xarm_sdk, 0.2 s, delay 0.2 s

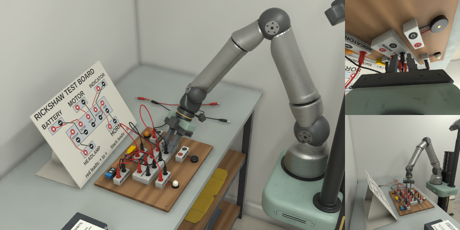R 499 172 58, 25 53 -81, -91 42 0, 24. Camera -100 1265 1048, 39 -73 -56, -89 -46 -2
arm.set_servo_cartesian([499.0, 172.0, 57.9, 180.0, 35.9, -115.0])
arm.set_gripper_position(188)

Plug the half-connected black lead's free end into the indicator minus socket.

arm.set_servo_cartesian([492.7, 155.9, 76.1, 180.0, 35.3, -114.5])
